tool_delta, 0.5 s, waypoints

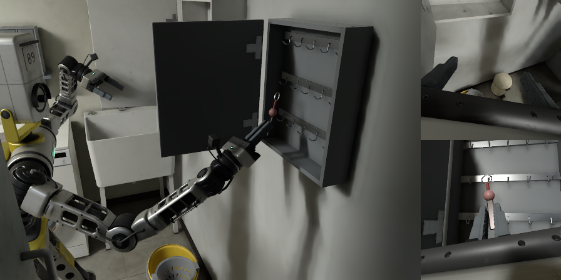R 147 321 839, 72 -59 37, 31 -20 -93, 11. L -388 358 1332, 86 50 -10, -16 7 -98, 110. Camera 1667, 0 39 92, 100 0 0

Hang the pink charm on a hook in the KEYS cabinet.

R500499509501501501489 L500500500
